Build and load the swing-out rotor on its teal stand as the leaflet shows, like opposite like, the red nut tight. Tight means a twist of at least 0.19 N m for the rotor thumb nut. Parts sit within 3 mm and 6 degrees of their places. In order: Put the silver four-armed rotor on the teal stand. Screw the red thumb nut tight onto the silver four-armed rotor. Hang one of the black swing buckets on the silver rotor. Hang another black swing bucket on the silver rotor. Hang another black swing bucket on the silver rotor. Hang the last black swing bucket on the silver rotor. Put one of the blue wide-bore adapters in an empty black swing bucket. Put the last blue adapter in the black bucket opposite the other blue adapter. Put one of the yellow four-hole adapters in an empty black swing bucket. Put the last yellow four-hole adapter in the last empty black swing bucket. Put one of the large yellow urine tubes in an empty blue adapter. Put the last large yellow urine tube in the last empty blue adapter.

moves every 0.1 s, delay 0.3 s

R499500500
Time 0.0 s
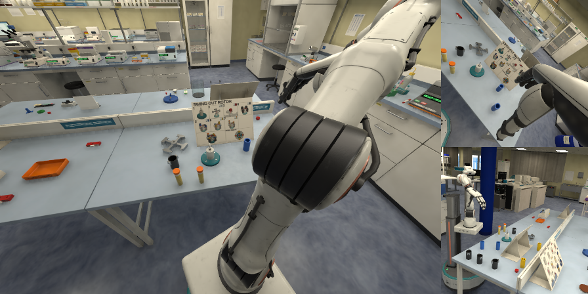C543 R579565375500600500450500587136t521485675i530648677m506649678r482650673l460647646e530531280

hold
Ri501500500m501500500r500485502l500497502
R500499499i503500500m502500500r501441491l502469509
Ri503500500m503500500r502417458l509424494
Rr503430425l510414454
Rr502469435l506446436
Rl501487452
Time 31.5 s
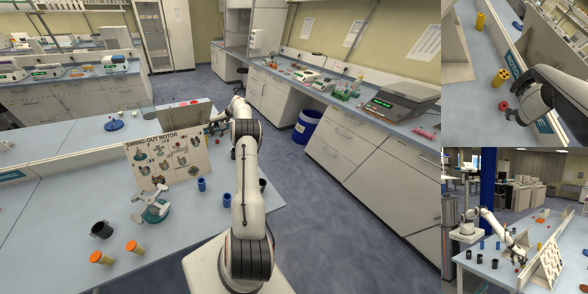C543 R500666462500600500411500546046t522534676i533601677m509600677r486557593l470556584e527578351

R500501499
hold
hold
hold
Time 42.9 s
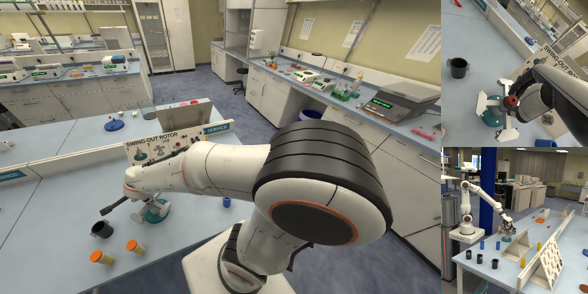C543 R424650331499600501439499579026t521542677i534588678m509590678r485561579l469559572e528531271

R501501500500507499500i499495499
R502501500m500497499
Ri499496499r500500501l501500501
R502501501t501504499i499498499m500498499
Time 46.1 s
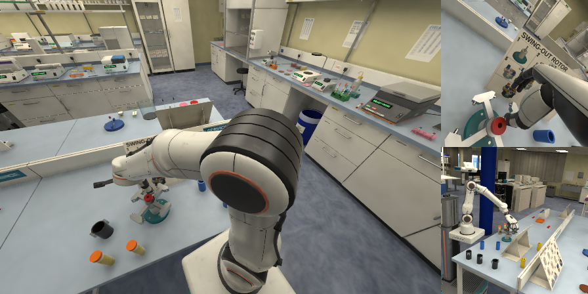C543 R422650349499600501471499596077t517521676i534619678m509619678r486557594l469556585e515531277

R498499488t508494501
R495499490t510498501
R492499492t509502501
R490500494t508505501
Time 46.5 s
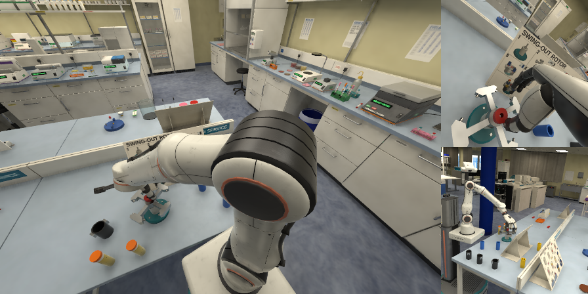C543 R424650344499600501471499596090t514508676i534619678m509619678r486557594l469556585e517531276

R489499497t507507501
R489499500t505509501
R489499503t503511500
R491499506t501511500
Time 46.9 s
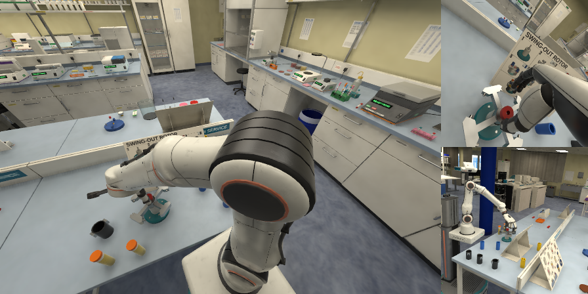C543 R421650341499600501471499596095t522503676i534619678m509619678r486557594l469556585e516531276

R493499508t499511500
R496499510t497510500
R498499512t495508500
R501499512t494506500
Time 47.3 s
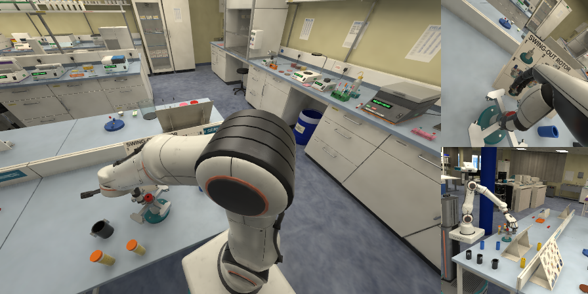C543 R416650341500600501471499596089t527509677i534619678m509619678r486557594l469556585e512531278

R505500511t493503500
R508500510t493500499
R510500508t493498499
R511500506t494495499
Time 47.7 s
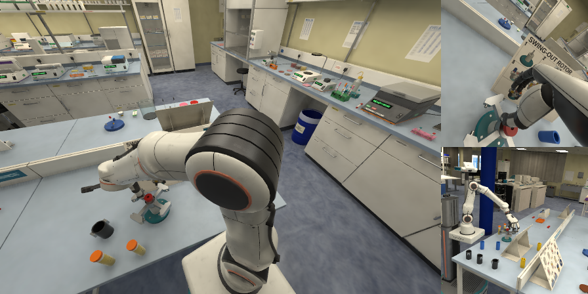C543 R415650346499600500471500596079t526518677i534619678m509619678r486557594l469556585e510532279

R513500502t494493500
R514500499t495492500
R514500497t496490500
R512500494t498488500
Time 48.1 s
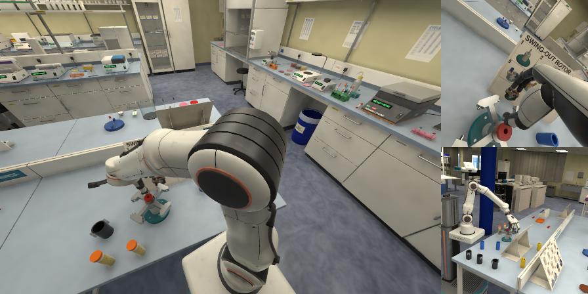C543 R417650349499600500471499596077t522521676i534619678m509619678r486557594l469556585e511532279

R510501491t500486500
R507500489t502485500
R504500487t505486500
R501500487t507490500
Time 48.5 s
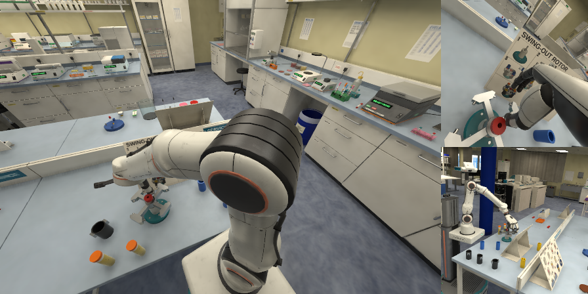C543 R422650349499600500471499596077t517520676i534619678m509619678r486557594l469556585e515531277

R498500488t509494501
R495499490t509498501
R492499492t508502501
R490499494t507506501
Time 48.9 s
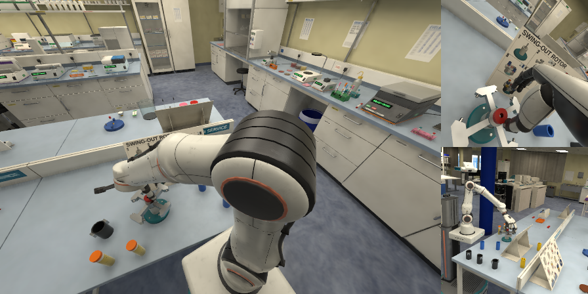C543 R424650344499600501470499596091t515507676i534619678m509619678r486557594l469556585e517531276

R489499497t505508501
R490499500t504510501
R490499503t503511500
R490499506t501512500
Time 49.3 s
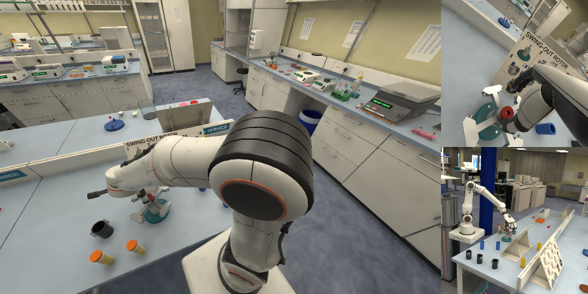C543 R421650341499600501471499596095t522503676i534619678m509619678r486557594l469556585e516531276

R492499508t499512500
R496499510t497511500
R499499511t496509500
R501499512t494506499
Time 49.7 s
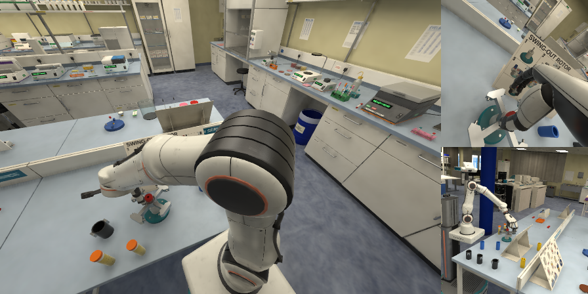C543 R416650341500600501471499596090t527508677i534619678m509619678r486557594l469556585e512531278

R504500512t493503499
R508500510t493500500
R510499508t494497500
R511499505t494495500
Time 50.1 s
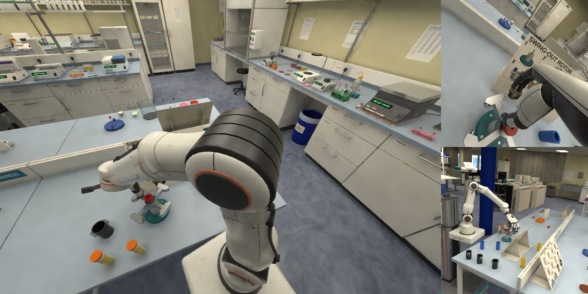C543 R415650346499600500471499596079t526519677i534619678m509619678r486557594l469556585e510532279

R513500502t495493500
R514501500t496491500
R513501497t497490500
R512501494t498488500
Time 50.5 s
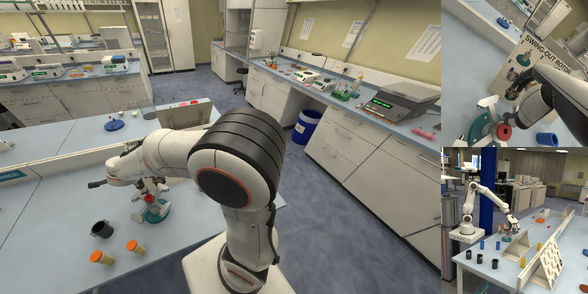C543 R417650349499600500471499596077t521521676i534619678m509619678r486557594l469556585e511532279

R511501490t500486500
R508500488t502485500
R504500487t505486500
R500500488t507489500
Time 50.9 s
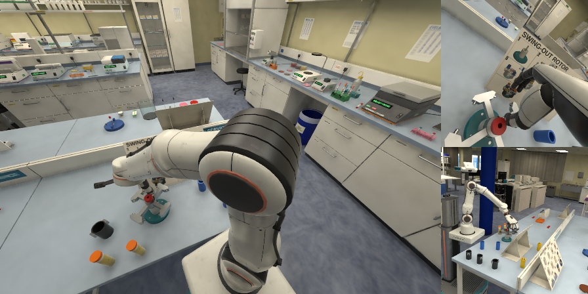C543 R422650349499600500471499596077t517521676i534619678m509619678r486557594l469556585e514531278

R497499488t509494500
R495499490t510498500
R493499492t509503501
R492499494t507505501
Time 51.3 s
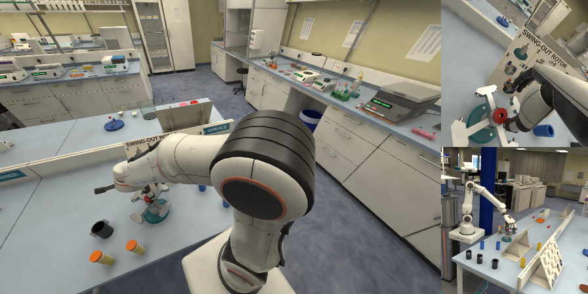C543 R424651344499600501470499596091t515507676i534619678m509619678r486557594l469556585e517531276

R494499497t506508501
Rt504509501
Rt503510500
Rt501512500
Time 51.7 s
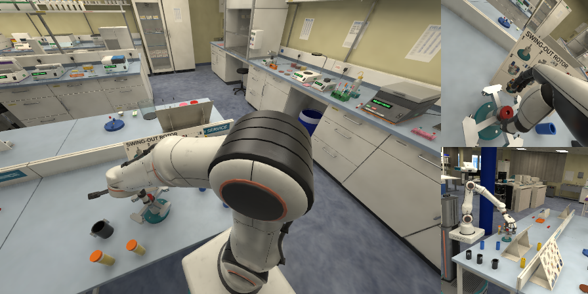C543 R421651341499600501471499596095t522503676i534619678m509619678r486557594l469556585e516531276

Rt501513500
Rt500513500
R499499501t499514500
R495499501t499515500
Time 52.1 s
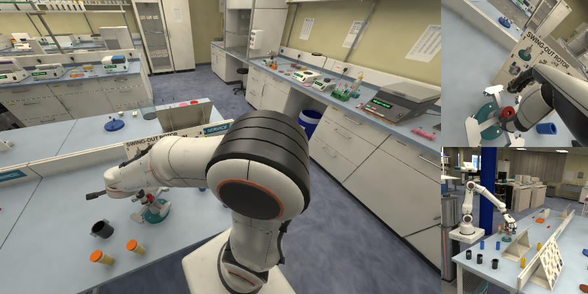C543 R421651340499600501471499596092t525506676i534619678m509619678r486557594l469556585e516531276

R491499502t499516500
R489499504t499517500
R491499507t499517500
R494499510t497516500
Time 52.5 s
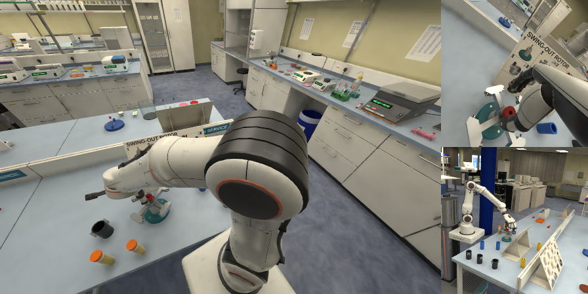C543 R420651340499600501471499596091t523507676i534619678m509619678r486557594l469556585e515531277

R497499512
R499499513t494508499
R501499512t494501499
R505499511t494499500
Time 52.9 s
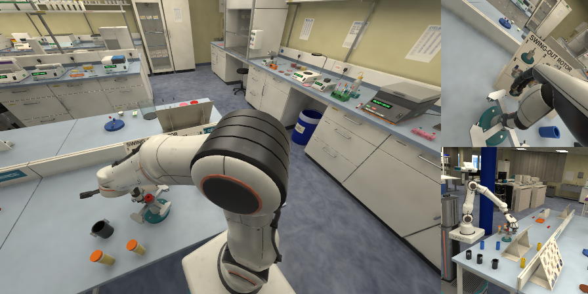C543 R415651342499600500471499596080t526518677i534619678m509619678r486557594l469556585e511532278

R508500509t495494500
R510500507t496492500
R511500505t497491500
R513500502t497489500
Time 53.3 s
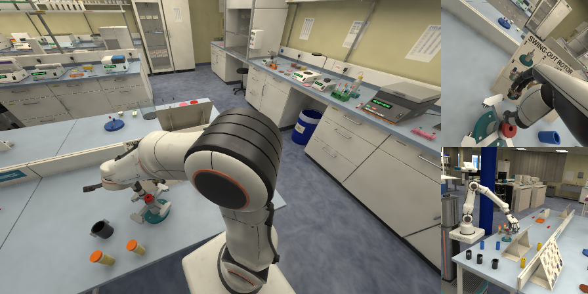C543 R415651346500600500471500596073t521525676i534619678m509619678r486557594l469556585e510532279

R514500499t497488500
R514500496t497486500
R513501493t498484500
R510501490t500482500
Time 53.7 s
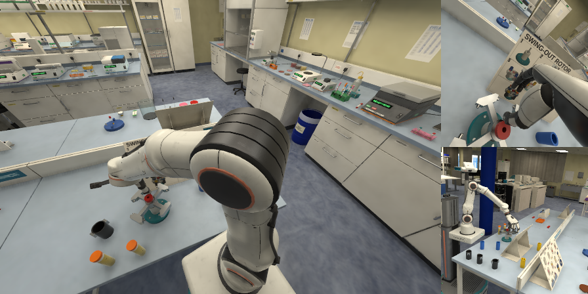C543 R419651349499600500471499596075t521523676i534619678m509619678r486557594l469556585e512532279

R507501488t503481500
R503500487t506485499
R500500487t508491500
R497499488t509497500
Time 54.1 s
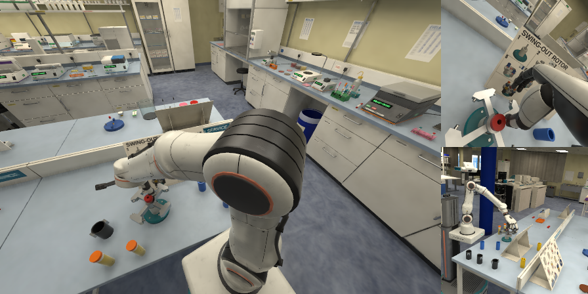C543 R423651347499600500471499596081t515517676i534619678m509619678r486557594l469556585e515531277

R495499490t507502501
R493499492t505505500
R491499495t502507501
R490500498t500508500
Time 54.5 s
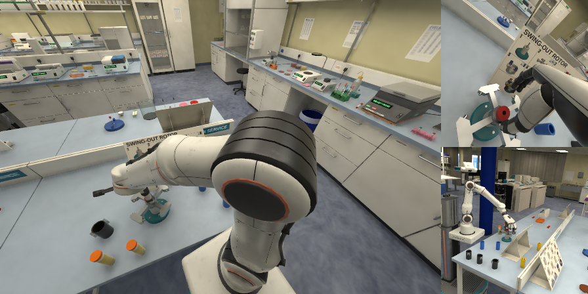C543 R423651342499600501471499596096t520502676i534619678m509619678r486557594l469556585e517531276

R491500500t500509501
R491499503t499509500
R492499506t499510500
R493500509t499510500
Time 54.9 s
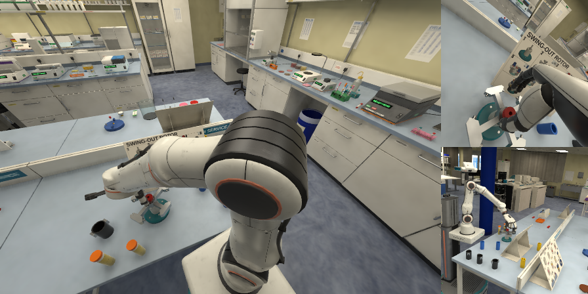C543 R419651340499600501471499596092t524506676i534619678m509619678r486557594l469556585e515531277

R496499511t498510500
R499499513t496509500
R502499513t495508500
R505500511t495504500
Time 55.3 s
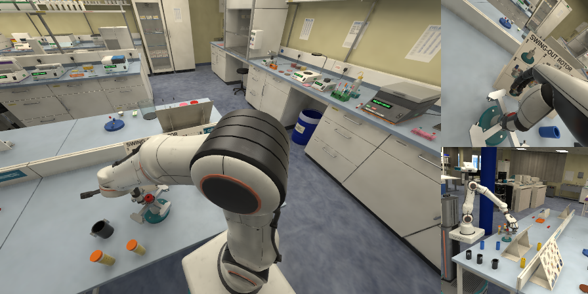C543 R415651342500600500471499596088t525510676i534619678m509619678r486557594l469556585e511532278

R508500510t493503500
R511500508t492500500
R513499505t492497500
R514500502t494494500
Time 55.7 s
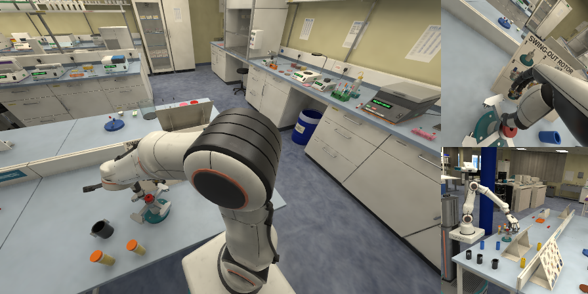C543 R415651346499600500472500596080t526518677i534619678m509619678r486557594l469556585e509532280

R514500499t495491499
R513501496t496488499
R513501493t496486499
R511501491t498483500
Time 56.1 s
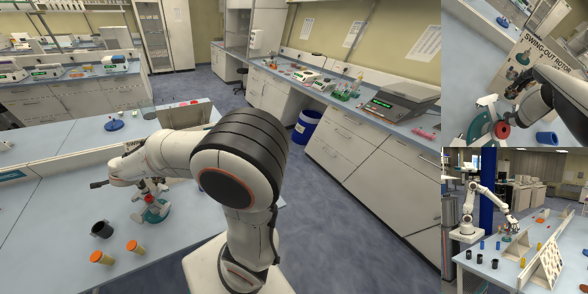C543 R419651349499600500472500596075t521523677i534619678m509619678r486557594l469556585e512532279

R509501488t501482500
R505501486t504482500
R502501486t507483500
R498500487t509489500
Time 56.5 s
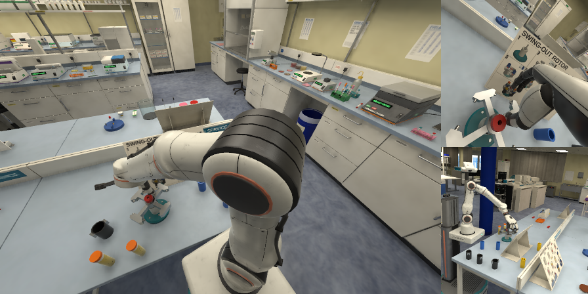C543 R423651347499600500471499596077t515521676i534619678m509619678r486557594l469556585e515531277

R495499490t508497501
R493499492t506502501
R494500492t501509501
R500499487t498511500
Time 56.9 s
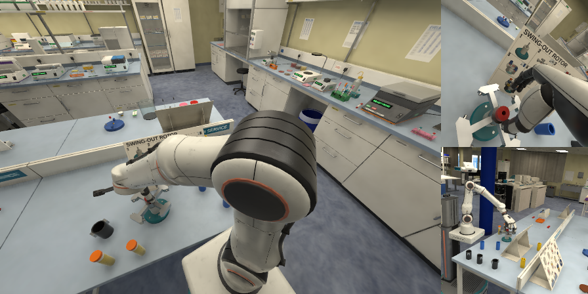C543 R423651342499600501471499596096t519502676i534619678m509619678r486557594l469556585e517531276

R506499482t498509500
R507499482
R506500485
R504500490
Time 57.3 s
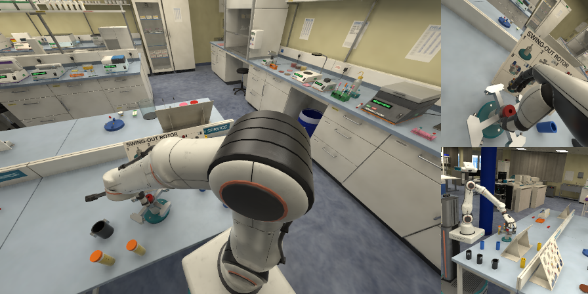C543 R421651338499600501471499596089t523509677i534619678m509619678r486557594l469556585e517531276

R502499495
Rt499501500
hold
hold
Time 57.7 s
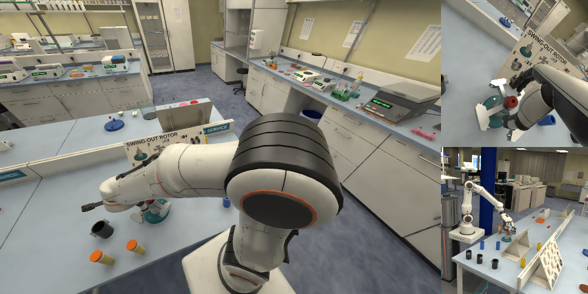C543 R423651331499600501471499596085t522513677i534619678m509619678r486557594l469556585e521531274

Rt500504500i500496500m500496500
Rt500509500i500490500m500490500
Rt500512500i500488500m500488500
Rt500511500i500488500m500488500
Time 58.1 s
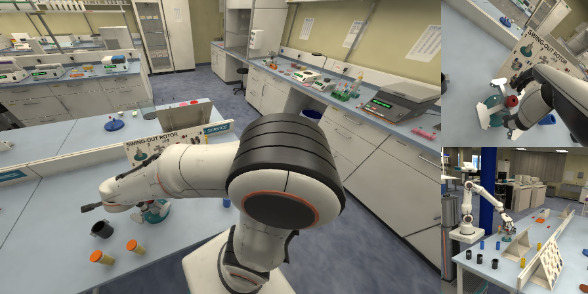C543 R423651331499600501471499596084t521514677i534619678m509619678r486557594l469556585e521531274

Rt500510500i500488500m500488500
Rt500509500i500487500m500488500
Rt500509500i500487500m500488500
Rt500510500i500487500m500488500
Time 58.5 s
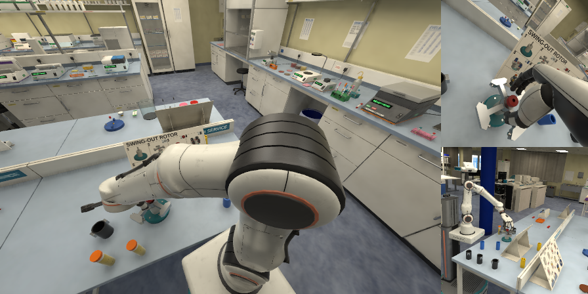C543 R423651331499600500471499596060t521526677i534606678m509607678r486557594l469556585e521531274

Rt500510500i500494500m500489500
Rt500511500i500498500m500501500
Rt500504498i499495498m499496498l501500499
R502500499t502518494i498487496m499489495r500500496l501500497
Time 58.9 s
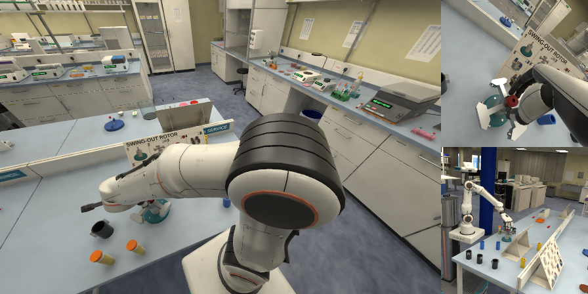C543 R423651331499600500471499596033t521537677i534590679m509592678r486557594l469556585e521531274

Rt502525490i497483494m499483493l501501496
Rt502526491i497483494r500500496l501501496
R502499500500504500500t503530489i497482493m499483492r500500496l501501496
R502499500500514500500t503533488i497480493m499481492r500500496
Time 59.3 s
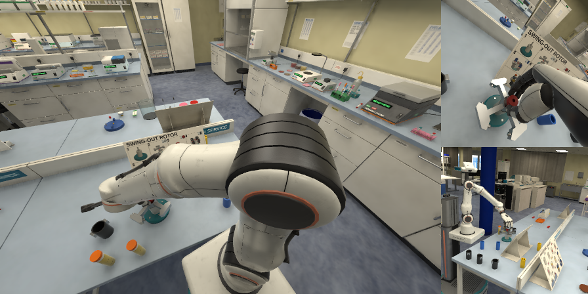C543 R423651331499600501471499596026t522543676i534588678m509591678r486557593l470556584e521531274

R502499499499522500500r500501496l500501497
R502499500499525499500i496481493r500501496l500501497
R502499500500526499500t507533488r500501496l500501497
R503499499500527499500
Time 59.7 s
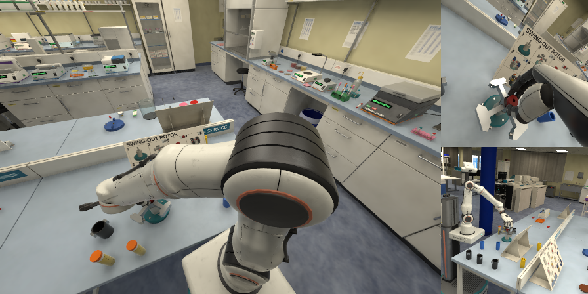C543 R423651331499600501480499598023t520544675i535586678m509589678r486557587l470557578e519531275

R503499499499522499500t511533488r499501497l500501497
R503499499499512499500
Rt513533488m499480491r499502498
hold
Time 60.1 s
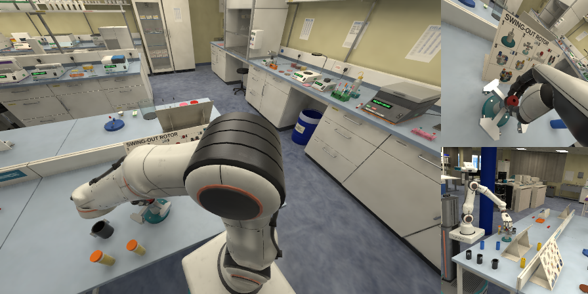C543 R423651331499600501518499598022t516544675i535585677m509590678r486558583l470558575e508532277

hold
R504499499500508500500t514533487r500502499
R504499499500514500500
R503499499499515500500
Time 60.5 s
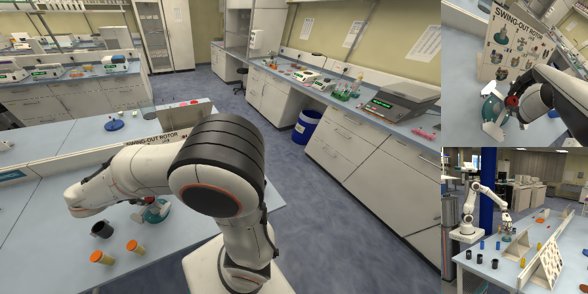C543 R423651331499600501527500596022t516544675i535585677m509590678r485560580l469559573e505533277

R503499499499515500500
R504499498499511499500t515533488
hold
R504499498t518533488m499479491
